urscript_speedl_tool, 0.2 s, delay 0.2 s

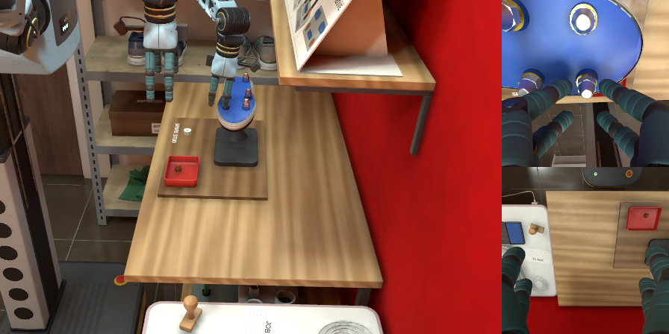R -159 522 1060, 0 100 0, -2 0 100, 112, tips 19 -66 131, 19 66 131, -19 66 131, -19 -66 131. L -54 705 1337, -14 99 1, -5 0 -100, 25, tips 19 20 131, 19 -20 131, -19 -20 131, -19 20 131. Base. Camera 940, 3 57 82, 100 -5 0

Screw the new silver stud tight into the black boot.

speedl(in_tool([0.000, 0.000, 0.000, 0.00, 0.00, 0.00]), a=5) # right
rq_move(0) # right
set_thumb([0.000, 0.000, 0.000]) # right
set_index([0.000, 0.000, 0.000]) # right
set_middle([0.000, 0.000, 0.000]) # right
set_ring([0.000, 0.000, 0.000]) # right
speedl(in_tool([0.001, 0.001, 0.002, 0.01, 0.00, 0.08]), a=5) # left
rq_move(223) # left
set_thumb([-0.002, 0.020, 0.002]) # left
set_index([0.000, 0.010, 0.000]) # left
set_middle([0.000, 0.018, 0.000]) # left
set_ring([0.000, -0.015, 0.000]) # left
set_base([0.000, 0.000, 0.00])
